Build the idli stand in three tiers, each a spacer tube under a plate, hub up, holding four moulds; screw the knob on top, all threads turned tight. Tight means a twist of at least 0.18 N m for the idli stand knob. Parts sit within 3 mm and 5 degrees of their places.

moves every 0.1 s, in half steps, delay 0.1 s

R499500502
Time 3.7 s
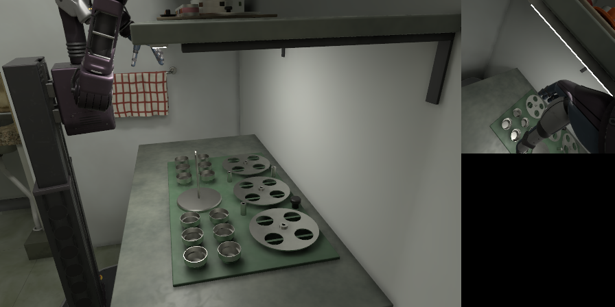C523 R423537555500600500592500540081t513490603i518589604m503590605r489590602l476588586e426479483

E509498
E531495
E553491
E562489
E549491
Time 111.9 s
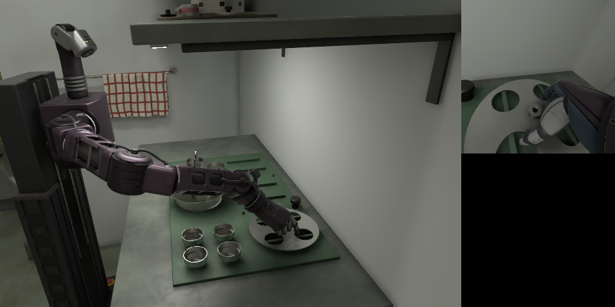C523 R535638438525589538583500444046t512500605i513580605m505536562r492534555l482533550e444578411

Rt500499500i500499500
Rt500504501i500494501
Rt500511501i500491501m501500498r500500498l500500498
Rt500513501i500487501m501500497l501500498
Rr500500497
Rt501511500m500500497l501500498
R496496501m500500497r500500498
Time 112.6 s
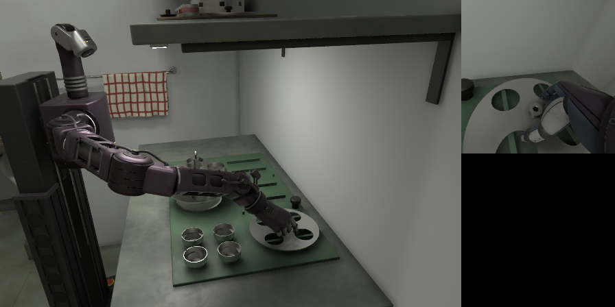C523 R535638438525589538583500444043t512502605i512577606m506536559r492534553l483533548e444579411

R496486501r500500498l500500498
R496470501m500500497r500500498l500500498
R496450501500498500500
R493432505m500500498r500500498l500500498
R484414510500494500500e484456485
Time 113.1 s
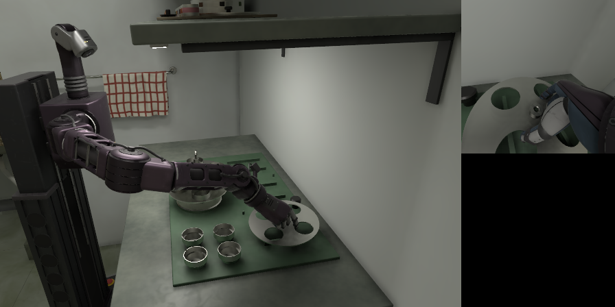C523 R535631438525589538584500445043t513502605i512577606m506537555r492534550l482533545e443576410

R473402518500492500500t500511500m500501498r500501498l500501499e478448480
R461398527500486500500
R451404535500482500500
R440414541500476500500
R432424546500472500500r499501499l500501499
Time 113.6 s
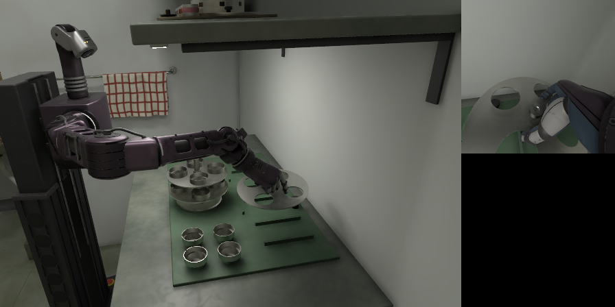C523 R525606444521589540589500455043t512502605i512577606m506538553r492534548l482534544e437565404

R426430553500468500500
R422440556500466500500e467478480
R419448559500462500500
R416456561501460502500
R412464562501460502500
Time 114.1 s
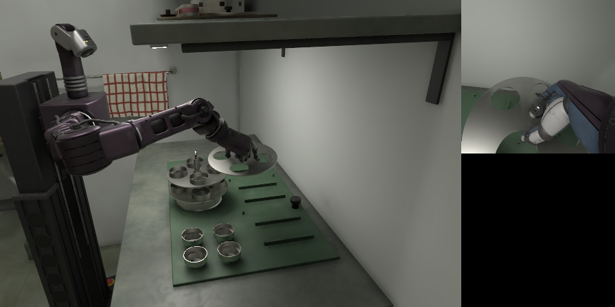C523 R505590458508589544599499484043t512502605i512577606m506538553r491535547l482535543e428559398

R411472564500460500500
R411484564500460500500
R411494564501462502500
R416508562501464502500e492496496
R424520555501470502500
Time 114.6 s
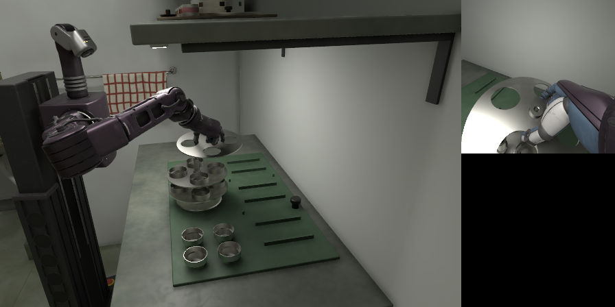C523 R481586474492589544598500518043t512502605i512577606m506538553r491535547l482535543e424558396

R447528541501480502500
R470528524503488501500
R487520511
hold
hold
